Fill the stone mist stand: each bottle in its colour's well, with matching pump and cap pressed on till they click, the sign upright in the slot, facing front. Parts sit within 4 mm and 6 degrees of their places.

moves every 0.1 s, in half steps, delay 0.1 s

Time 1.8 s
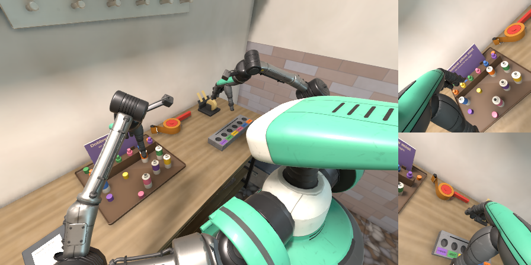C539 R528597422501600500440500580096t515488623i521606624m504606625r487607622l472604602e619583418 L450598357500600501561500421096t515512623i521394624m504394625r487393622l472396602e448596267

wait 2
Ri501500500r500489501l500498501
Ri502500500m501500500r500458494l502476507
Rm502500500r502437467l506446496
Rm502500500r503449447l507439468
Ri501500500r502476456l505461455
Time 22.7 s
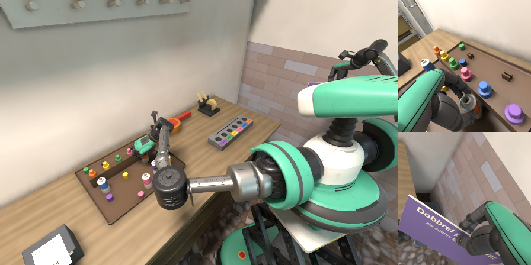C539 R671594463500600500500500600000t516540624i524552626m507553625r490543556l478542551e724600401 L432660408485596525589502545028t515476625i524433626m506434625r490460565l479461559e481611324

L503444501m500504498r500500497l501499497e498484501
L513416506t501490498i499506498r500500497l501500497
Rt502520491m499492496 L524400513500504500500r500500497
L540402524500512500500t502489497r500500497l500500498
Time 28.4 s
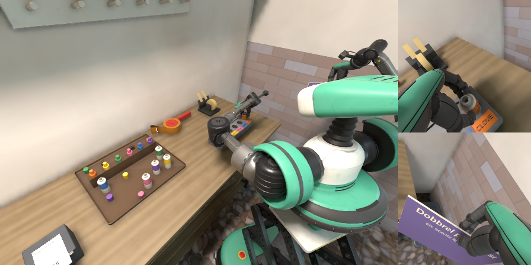C539 R671594463500600500500500600000t516539624i524552626m506553625r490543556l478542551e724600401 L577658494524596516549502413033t515478624i524430626m506431625r490457556l478459551e523617397

L499480498t500505500i500494500m500493500r500502504l500500502
L495452498t500508500i500491500m500490500l500501503e491472499
L474438482t500507500r500502507l501502506
L445440460498496501500t500504500r500500504l500501503
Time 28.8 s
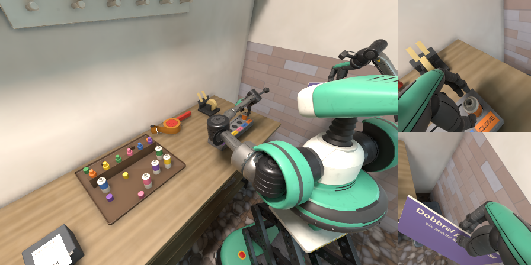C539 R671594463500600500500500600000t516539624i524552626m506553625r490543556l478542551e724600401 L575650492524596516549503413047t515485624i524422626m506422625r490459560l478460554e520613396

Rt503519492 L422452443498490501500r500500504
L413464435496486501500r500500502l500500502
L410476432494482502500r500500502e432488446
L410482432494482502500r500500502e437488442
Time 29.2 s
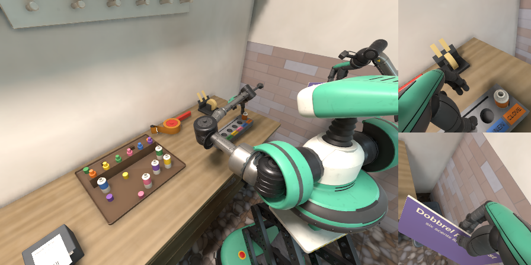C539 R671594463500600500500500600000t516539624i524552626m506553625r490543556l478542551e724600401 L555642478521596517559502419050t515486624i524421626m506421625r490459564l478460558e505610386

L410488432494482502500l501500502e439492437
L408488431494480502500r500501501e444494433
L408490431494480502500e451496433
L408490431494482502500l500501501e453494428
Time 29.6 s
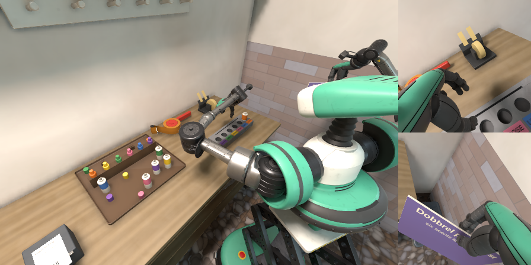C539 R671594463500600500500500600000t516539624i524552626m506553625r490543556l478542551e724600401 L538640465518597517568500427050t515486624i524421626m506421625r490460566l479460559e493609372

L408494431494482502500e458496424
L408494431494482502500e464496422
L408496431494482502500e471494423
L408498431494480502500e474496420
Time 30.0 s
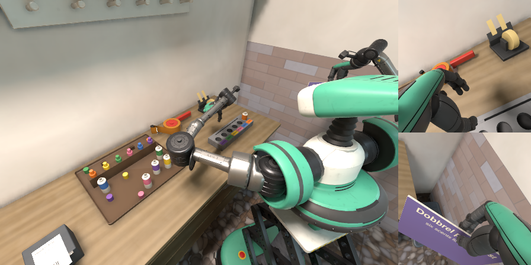C539 R671594463500600500500500600000t516539624i524552626m506553625r490543556l478542551e724600401 L518639451515598516577499437050t515486624i524421626m506421625r490460566l478461560e485608355

L408496433497480503500
L410496432494482502500
L410498432494482502500
L410496432494482502500
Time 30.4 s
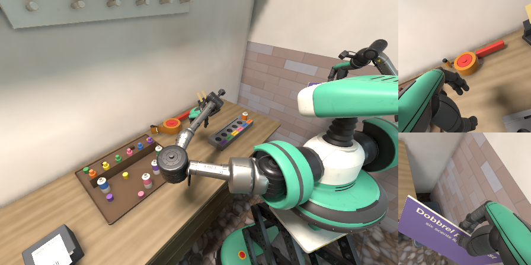C539 R671594463500600500500500600000t516539624i524552626m506553625r490543556l478542551e724600401 L498638436511598515586498448050t515486624i524421626m506421625r490460566l478461560e481607338

L410498432495482504500
L408498433495482504500
L408500433496482501500
L410500432496482501500
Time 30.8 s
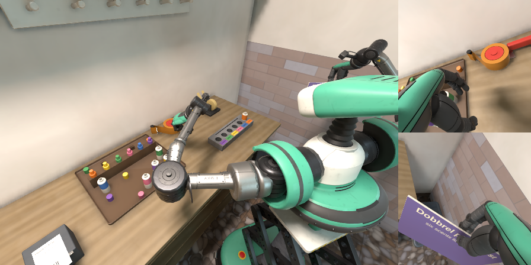C539 R671594463500600500500500600000t516539624i524552626m506553625r490543556l478542551e724600401 L476638420508599514592498462050t515486624i524421626m506421625r490460566l478461560e482607322

L410500432497480503500
L408500433495480504500
L409500435494482502500
L411502434496482501500
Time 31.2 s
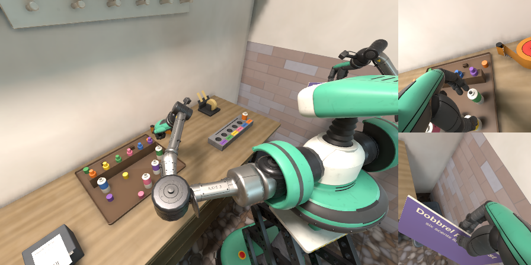C539 R671594463500600500500500600000t516539624i524552626m506553625r490543556l478542551e724600401 L459638407505599512596499473050t515486624i524421626m506421625r490460566l478461560e484605310

L410504432497482503500e510502462
L410504432495482504500
L408502433497480503500
L408504433497480503500
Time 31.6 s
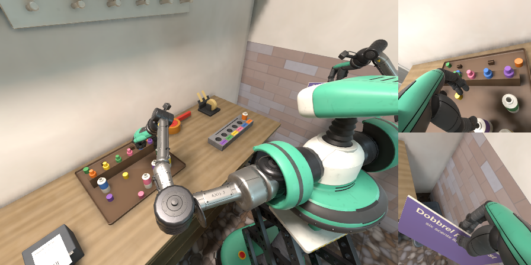C539 R671594463500600500500500600000t516539624i524552626m506553625r490543556l478542551e724600401 L439639393502600510599499487050t515486624i524421626m506421625r490460566l478461560e487605303

L408506433495482504500
L410508432495482504500
L411510434497480503500
L411512434497480503500
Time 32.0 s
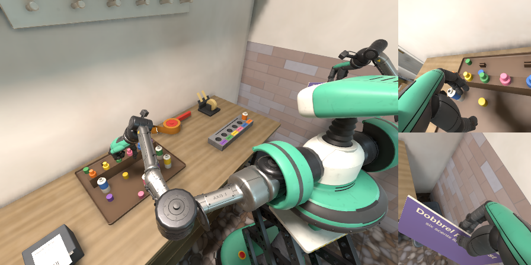C539 R671594463500600500500500600000t516539624i524552626m506553625r490543556l478542551e724600401 L420641378499600507600501501050t515486624i524421626m506421625r490460566l478461560e488605301

L411518436497486503500
L413524435499490503500
L431536448
L454544467
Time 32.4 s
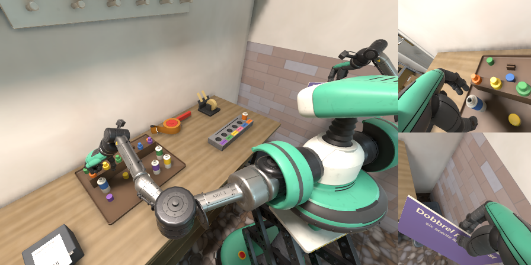C539 R671594463500600500500500600000t516539624i524552626m506553625r490543556l478542551e724600401 L401648365498600506600501509050t515486624i524421626m506421625r490460566l478461560e487605303

L480536486
L494516496
L500502500498500501500
hold
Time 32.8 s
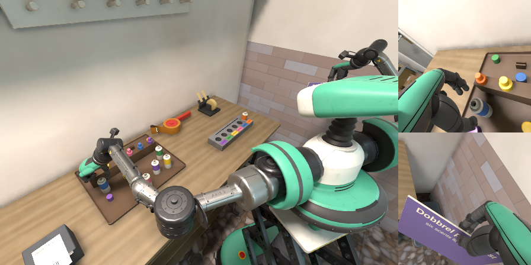C539 R671594463500600500500500600000t516539624i524552626m506553625r490543556l478542551e724600401 L399651363498600505600502509050t515486624i524421626m506421625r490460566l478461560e487605303

hold
L499510503t500499500i500501500
L499522503
L499526503t501494500i499503500m500502500l500499499
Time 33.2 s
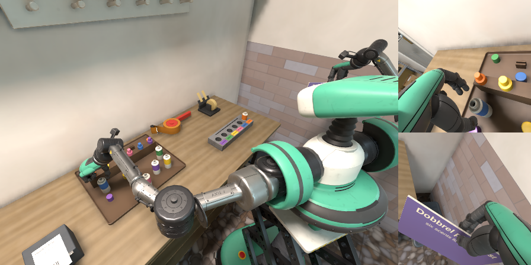C539 R671594463500600500500500600000t516539624i524552626m506553625r490543556l478542551e724600401 L399653364498600505600502508049t515485624i524422626m506421625r490460566l478461560e487605304

L499524503t500498500i500503500l501500500
L499528503t500495500i500506500m500504500
L500534500t500496500i500506500m500504500
L500524500i500506500m500504500
